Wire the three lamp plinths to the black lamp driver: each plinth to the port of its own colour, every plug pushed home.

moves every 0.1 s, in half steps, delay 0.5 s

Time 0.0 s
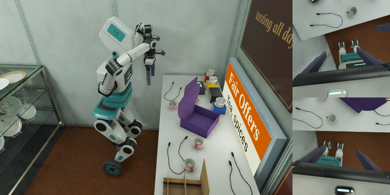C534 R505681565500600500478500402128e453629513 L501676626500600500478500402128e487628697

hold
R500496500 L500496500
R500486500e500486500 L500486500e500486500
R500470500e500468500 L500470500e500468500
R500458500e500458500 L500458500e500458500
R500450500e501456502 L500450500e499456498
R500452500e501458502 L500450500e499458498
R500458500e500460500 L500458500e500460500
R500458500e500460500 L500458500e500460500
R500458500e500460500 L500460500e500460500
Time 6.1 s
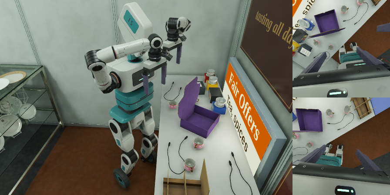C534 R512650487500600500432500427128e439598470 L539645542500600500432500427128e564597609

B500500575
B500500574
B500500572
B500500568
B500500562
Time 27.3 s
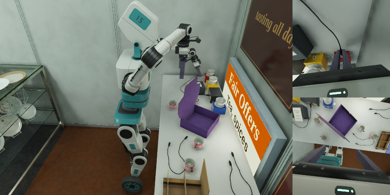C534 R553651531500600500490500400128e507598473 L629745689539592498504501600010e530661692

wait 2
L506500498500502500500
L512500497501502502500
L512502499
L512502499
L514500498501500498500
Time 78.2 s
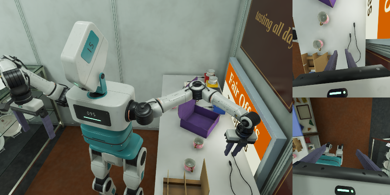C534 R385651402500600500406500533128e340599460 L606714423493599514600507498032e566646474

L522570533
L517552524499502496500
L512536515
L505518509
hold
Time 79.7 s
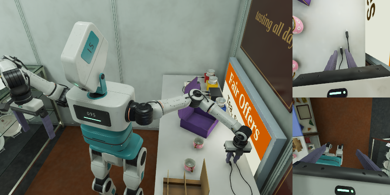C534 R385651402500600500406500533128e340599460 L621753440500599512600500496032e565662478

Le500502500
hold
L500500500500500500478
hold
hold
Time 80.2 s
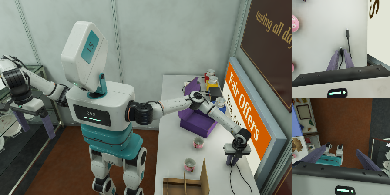C534 R386650402500600500406500533128e340599460 L621757440500599512600500496022e566665476

hold
hold
hold
hold
hold
L499478496
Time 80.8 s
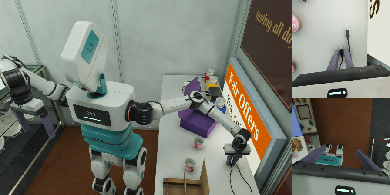C534 R385651402500600500406500533128e340599460 L621757440500599512600500496020e566665477

L499452490500504500500
L498422484502524499500
L497400480502544501500e496454507
L496390476503554503500e497456503
L496390476504558505500e499458496
L493390475504558505500
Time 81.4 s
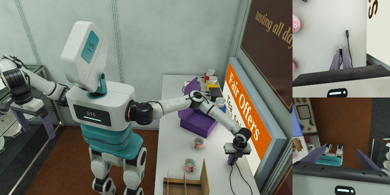C534 R386651402500600500406500533128e340599460 L621754439500599512600500496010e566664477

L493390473504556505500
L493390473505556505500
L488394470505558505500e501464481
L470408458505558505500
L455424448505556505500
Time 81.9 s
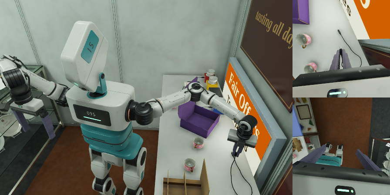C534 R385651402500600500406500533128e340598460 L620725433504599513588502453010e565652478

L445442442505552505500
L444458445505546505500
L455472456505534505500
L470482473503522503500
L484492486501510502500
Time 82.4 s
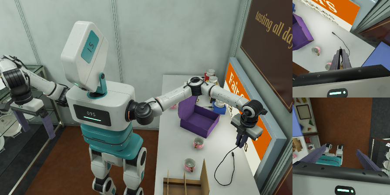C534 R386651402500600500406500533128e340599460 L615697424508599514551508414010e564640474

hold
L500500500
hold
hold
hold
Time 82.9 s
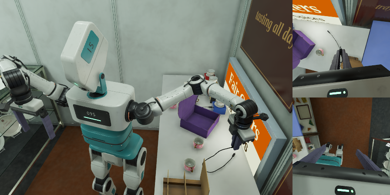C534 R385651402500600500406500533128e340599460 L603688412510598515520513403010e565635469

hold
L502500501
hold
hold
hold
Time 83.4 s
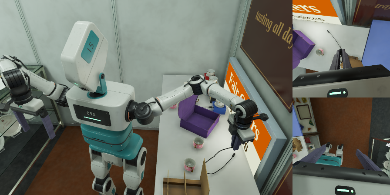C534 R385651402500600500406500533128e340599460 L603688412510598515520513403010e565635469

B499500500
B492500500
B481500500
B468500500
B456500500
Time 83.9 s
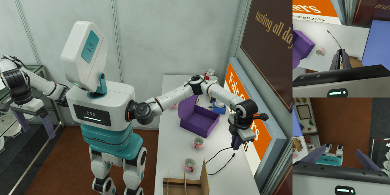C534 R385651402500600500406500533128e340599460 L603688412510598515520513403010e565635469

B447500499
B441500499
B439500500
B440500500
B444500499
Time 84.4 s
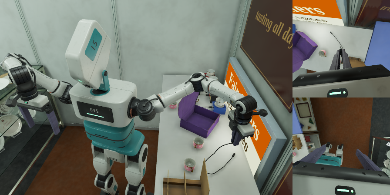C534 R389651411500600500406500533128e343599467 L606688422510598516520513403010e567635476

B451500499
B460500500
B472500500
B486500500
B497500503
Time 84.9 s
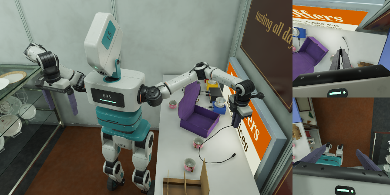C534 R400650443500600500406500533128e353599497 L617688453510598515520513403010e578635506

B501500510
B501500521
L501500504 B500500532
B500500542
R502500499 L501500502 B499500551
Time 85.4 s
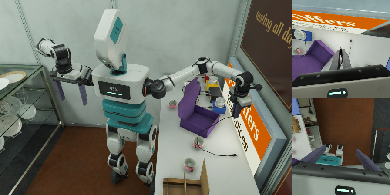C534 R405650458500600500406500534128e360599516 L623688468510598515520512403010e584635525

B499500559
B500500566
L501500502 B500500571
B500500575
B500500577
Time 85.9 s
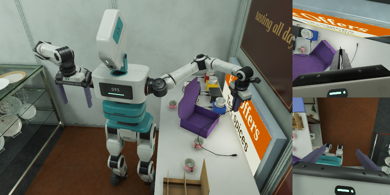C534 R414651451500600500403500523128e361599506 L628688486508598516531513406010e584635536

R502500499 L501500502 B500500577
B500500576
R500500500 B500500573
B500500569
B500500563
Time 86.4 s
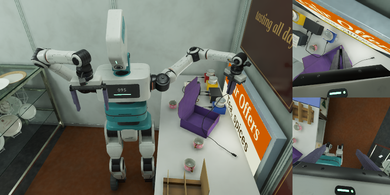C534 R437651441500600500400500496128e371599481 L634688532504598518555513417010e579635567

B500500556
L499500498 B500500547
B500500537
R498500499 L501498498 B500500527
L501498498 B500500517
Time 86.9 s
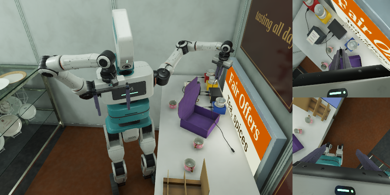C534 R463651438500600500405500468128e390598457 L627688580499598518576513436010e563635599

L501500496
hold
hold
hold
hold
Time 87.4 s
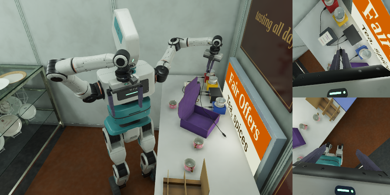C534 R476651439500600500411500454128e403599446 L618688604496598518584513448010e551635614

hold
L501512498500506500500
L505528496498514501500
L517544493498524501500
L530554490498530501500
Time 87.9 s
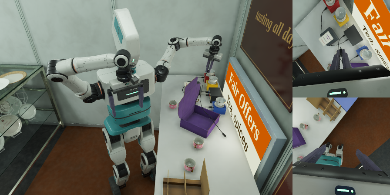C534 R477651439500600500411500454128e404599445 L618688604496598518585513448010e550635615

L540554487498532501500
L542550486498534501500
L518552491498534499500
L489556497499534498500
L475560501499534498500e470520519
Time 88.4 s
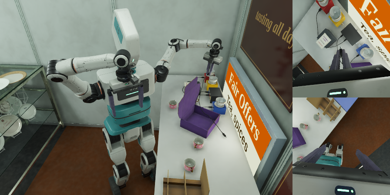C534 R477651439500600500411500454128e404599445 L620695603498599517577513437010e551637616

L477562500498534501500e472526518
L484566500500532500500
L489568499500532500500
L494566500500534500500
L496566501500534500500e493522506
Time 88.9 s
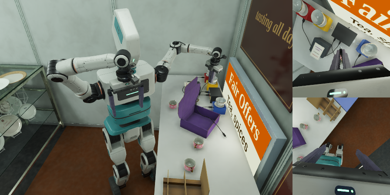C534 R477651439500600500411500454128e404599445 L624711601503599516553512416010e553642616

L498568499502534499500e495524505
L498568499502532499500
L499562498502530499500
L500554500502528499500
L500540500502520499500
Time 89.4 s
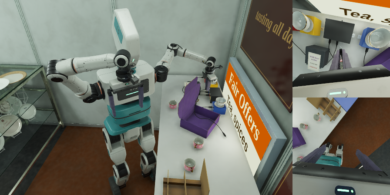C534 R477651439500600500411500454128e404599445 L621729601508599514523512403010e548647619

L500526500499512498500e497514503
L500512500499506498500
L501504502
hold
hold
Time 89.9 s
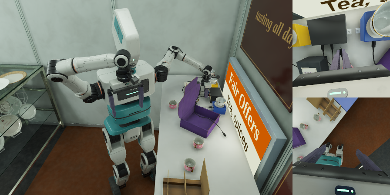C534 R477651439500600500411500454128e403598445 L621746600512598513495514401010e548652620

hold
hold
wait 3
L501500498
hold
hold
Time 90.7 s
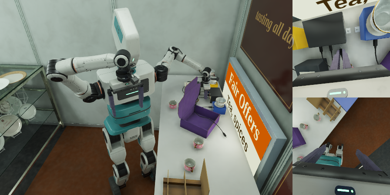C534 R477651439500600500411500454128e403598445 L621749600513598512491514401010e548654620

hold
L506500498
L511500495501502502500
L513500494
L514500496500500500500
L516500500
L518500499499500498500
L522500496500502494500
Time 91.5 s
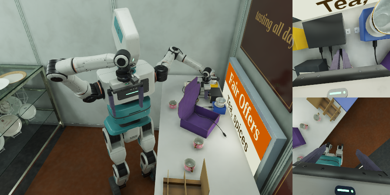C534 R477651439500600500411500454128e403598445 L622749600513598512491514401010e549654620

L528500496500502492500
L532500495497502490500
L538502496499502488500
L534502495
L536502496499502488500
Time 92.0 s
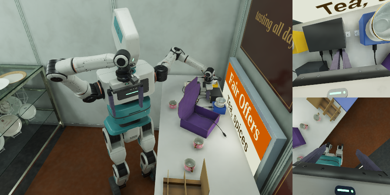C534 R477651439500600500411500454128e403598445 L625749599512598513490514401010e553654618

hold
hold
L520500497498502492500e496506501
Re501504502 L506500498499500498500e491504505
L498498499500500500500
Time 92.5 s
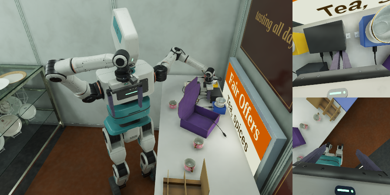C534 R476651438500600500411500454128e403598445 L626749599513598513490514401010e554655618

L496498499500500500510
L498500499
L501500498499500498500
hold
hold
hold
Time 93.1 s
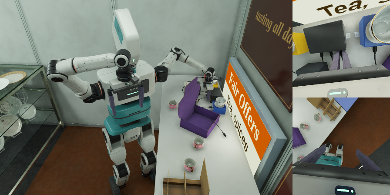C534 R477650439500600500411500454128e404598445 L626749599513598513490514401010e553655618

hold
hold
L499480498
L496456495500498500500
L494428487497488503500e490484503
L491408482494474508500e499482498
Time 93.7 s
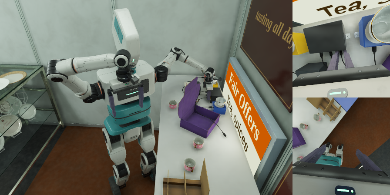C534 R477651439500600500411500454128e404599445 L626749599514598512490514401020e553655618

L490400480492466510500e509478494
L492400477494464510512e511478493
L493400473496464507500e518478489
L494402469496464507500
L494406462496464509500
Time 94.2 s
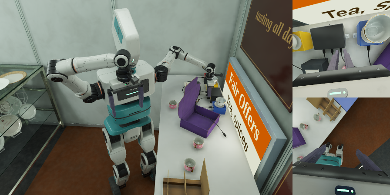C534 R477651439500600500411500454128e404598445 L625737597511599512497512401020e551652619

L496410455498464509500e532462475
L499418444498464507500e530442467
L500430432499462504500e533438460
L504454416501462504500e537442453
L508478407501464504500e543464453
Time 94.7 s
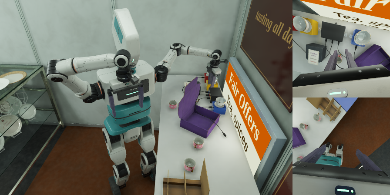C534 R477651439500600500411500454128e404598445 L623709590501600509529508405032e554646617

L509496404499464504500e552490455
L509504404501464504500
L509506404502464501500
L510506406502464501500e544496449
L510506408502464499500e541494445
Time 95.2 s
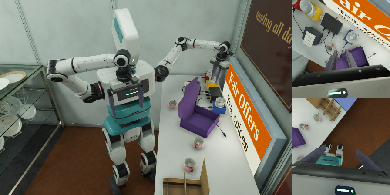C534 R477651439500600500411500454128e404598445 L623691572493599507560510420032e563632607

L508508409502464499500e543508445
L509508411502464499500e543516445
L510510414504464499500e536504441
L508520417503464497500
L508532421503464497500
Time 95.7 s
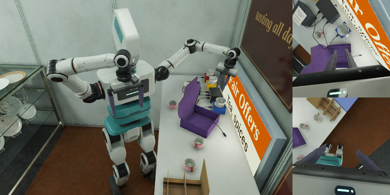C534 R477651439500600500411500454128e404598445 L626692545488599507583514446032e577631593

L508546429503464497500
L508558438503464495500
L507566448503464495500
L505570457505464495500
L505572464505464495500
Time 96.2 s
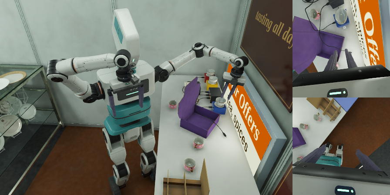C534 R477651439500600500411500454128e404598445 L628696522486599506596515477032e588631576

L503574466505466495500
L505576472504466493500
L504576476504464493500
L502574479502464493500
L504574482502466493500
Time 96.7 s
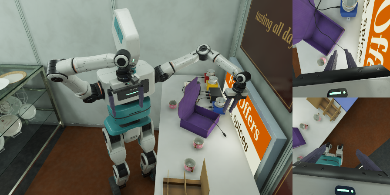C534 R477651439500600500411500454128e404599445 L629714507487599507598512513032e592630561

L502568485504468493500
L503560487504472493500
L501546489502478493500
L501530496501484496500
L501514498
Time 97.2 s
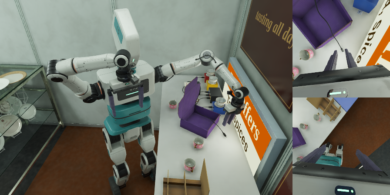C534 R477651439500600500411500454128e404599445 L630735500489599508589506545032e595633548

L502504499
L500500500
hold
hold
L501514502500500500490
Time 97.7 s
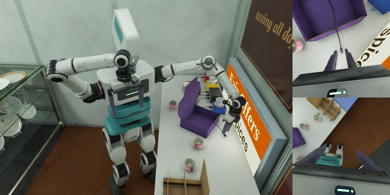C534 R477651439500600500411500454128e404599445 L630748498492599510577500564032e596638539

L499528504
L499530502
L500524500
L500514500
L500506500
hold
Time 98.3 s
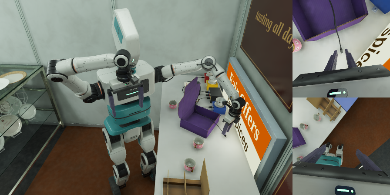C534 R477651439500600500411500454128e404599445 L630750498492599509577500563032e596639539

hold
L500500500500500500478
hold
hold
hold
hold
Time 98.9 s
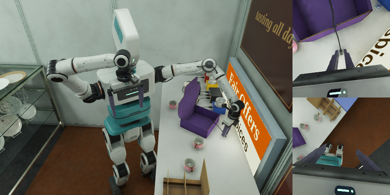C534 R477651439500600500411500454128e404599445 L630754498492599509577500563022e597642537

hold
L499482498
L499458498
L500432500499498498500
L503414503498496494500
L503406510498496494500
L504408515498496494500
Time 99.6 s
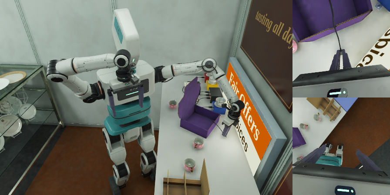C534 R477651439500600500411500454128e404599445 L630754498492599509577500563010e597642537

L508412529500494494500
L512416542500494494500
L514420550498496494500
L515424554498496494500
L513424555498496494500
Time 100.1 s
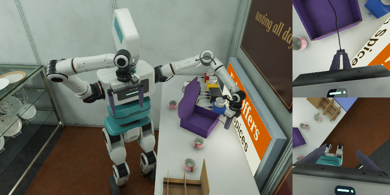C534 R477651439500600500411500454128e404599445 L630735498496600507576498565010e594631545

L513424556500496494500
L515422556500496494500
L515424554498496494500
L512430551498494494500
L510438545
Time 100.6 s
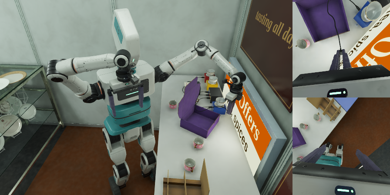C534 R477651439500600500411500454128e404599445 L634712510502600505572495569010e588621562

L509454535501498496500
L508470523499498496500
L503484512
hold
hold
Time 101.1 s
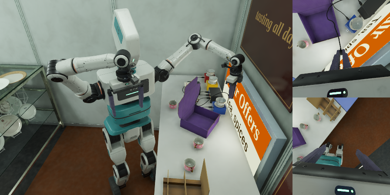C534 R477651439500600500411500454128e404599445 L637692525508600502569493572010e579615576

hold
hold
hold
B496500505
B485500520
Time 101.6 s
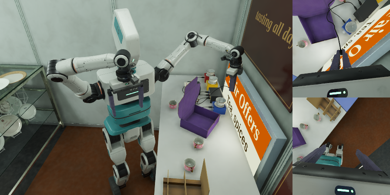C534 R477651439500600500411500454128e404599445 L639684530510599502568492573010e576613579

L499500504 B472499538
L499498511 B462498552
R500496508 B456498559
B456498558
B463498550
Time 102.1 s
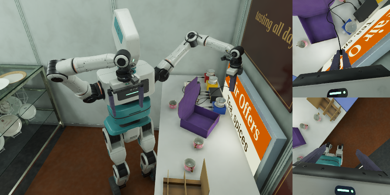C534 R477651439500600500411500454128e404599445 L638684531510599502568491573010e575613580

R499502496 B474499537
L501500496502500501500 B487499519
L502502493
R500502494 L504502493
hold
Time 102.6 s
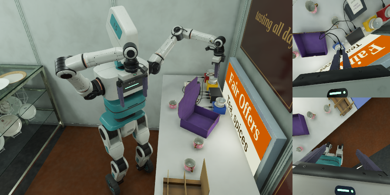C534 R484650461500600500422500438128e410598453 L624684582510599504552492585010e553614618

hold
L499498502
hold
hold
hold
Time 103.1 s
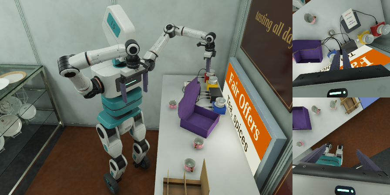C534 R484651468500600500426500432128e412599455 L617684599509599505546491588010e543614629

hold
L502514516499498498500
L506530531498494494500
L510548553497492490500
L515560571496490486500
